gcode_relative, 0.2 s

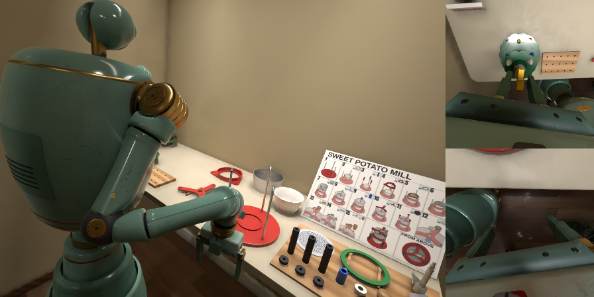R 60 -450 -1, 0 0 -100, 0 -100 0, 110. L 468 233 263, 1 0 -100, -50 -87 0, 32. Base. Camera -387 -610 508, 87 37 -32, 42 -90 11

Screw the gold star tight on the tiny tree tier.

T2 G91 G1 X0.4 Y-0.1 Z-0.1 A0.0 B0.0 C-13.3 S0.0
